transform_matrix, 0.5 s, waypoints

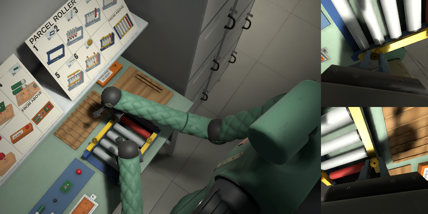R 706 49 83, 0 -1 -100, 100 1 0, 23. L 488 176 82, 0 0 -100, -50 -87 1, 23. Base. Camera 129 505 1742, 25 -35 -90, -75 -66 5
right matrix: -0.012 1.000 0.004 0.706 1.000 0.012 -0.013 0.049 -0.013 0.004 -1.000 0.083; gripper: 0.023
left matrix: 0.869 -0.496 -0.003 0.488 -0.496 -0.869 -0.005 0.176 0.000 0.006 -1.000 0.082; gripper: 0.023
base: 0.000 0.000 0.000

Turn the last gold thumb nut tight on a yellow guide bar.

right matrix: -0.138 0.990 0.006 0.707 0.990 0.138 -0.002 0.049 -0.003 0.006 -1.000 0.083; gripper: 0.035
left matrix: 0.924 -0.382 -0.004 0.490 -0.382 -0.924 -0.008 0.176 0.000 0.009 -1.000 0.081; gripper: 0.038
